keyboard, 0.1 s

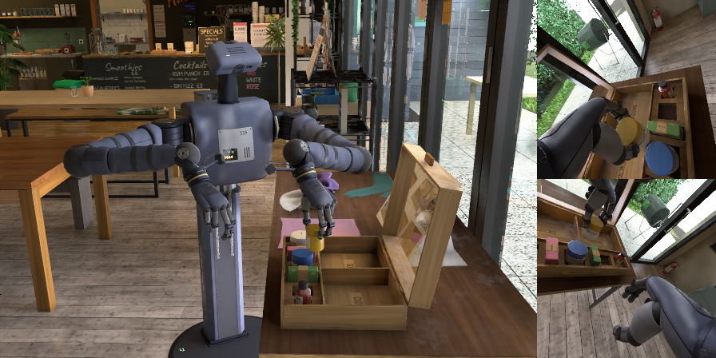R -144 559 1333, 0 100 -1, 70 0 -72, 51, tips 14 14 124, 24 79 125, 6 80 125, -10 40 66, -21 39 60. L 118 563 1338, 0 100 1, -58 -1 81, 43, tips 16 -18 125, 24 -76 125, 7 -75 125, -10 -43 56, -22 -42 51. Base. Camera 743, 0 30 95, 100 2 0

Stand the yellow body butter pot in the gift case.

L> a6 s15 q2 x15
